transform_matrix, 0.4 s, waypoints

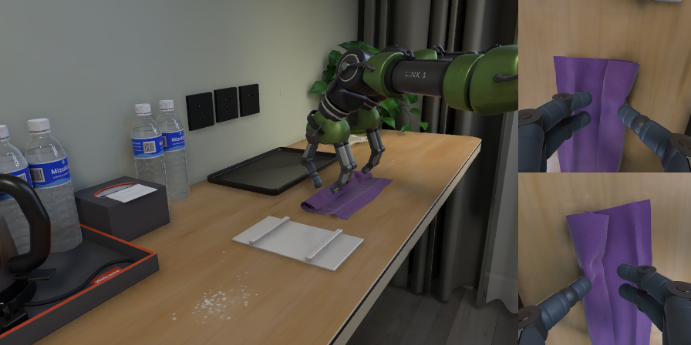R 455 -74 802, 0 0 -100, -100 1 0, 26, tips 0 -22 145, 12 21 147, -12 21 147. L 457 83 803, 0 0 -100, 100 -1 0, 26, tips 0 22 145, 12 -21 146, -12 -21 147. Base. Camera 96 793 1077, 58 -76 -30, -80 -59 -4
right matrix: -0.014 -1.000 -0.002 0.455 -1.000 0.014 0.000 -0.074 0.000 0.002 -1.000 0.802; gripper: 0.026; thumb: 0.000 -0.022 0.145; index: 0.012 0.021 0.147; middle: -0.012 0.021 0.147
left matrix: 0.013 1.000 -0.001 0.457 1.000 -0.013 -0.003 0.083 -0.003 -0.001 -1.000 0.803; gripper: 0.026; thumb: 0.000 0.022 0.145; index: 0.012 -0.021 0.146; middle: -0.012 -0.021 0.147
base: 0.000 0.000 0.000

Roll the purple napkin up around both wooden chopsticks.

right matrix: -0.014 -1.000 -0.004 0.414 -1.000 0.014 -0.001 -0.080 0.001 0.004 -1.000 0.798
left matrix: 0.013 1.000 -0.003 0.415 1.000 -0.013 -0.003 0.089 -0.003 -0.003 -1.000 0.799; middle: -0.012 -0.021 0.146
